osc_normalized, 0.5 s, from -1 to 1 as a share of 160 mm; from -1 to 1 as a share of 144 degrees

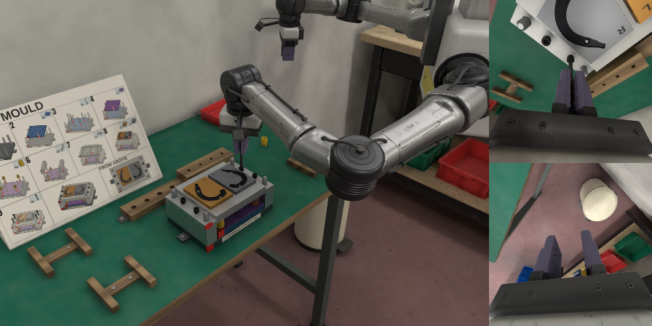R 521 -217 187, 0 0 -100, 27 -96 0, 31. L 548 343 153, 0 -2 -100, 100 0 0, 6. Base. Camera 321 1276 754, 19 -81 -56, -97 -23 1

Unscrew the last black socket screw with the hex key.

[0.000, 0.000, 0.000, 0.000, 0.000, 0.000, 0.35, 0.001, -0.001, 0.002, 0.000, 0.000, 0.131, 1.00, 0.000, 0.000, 0.000]
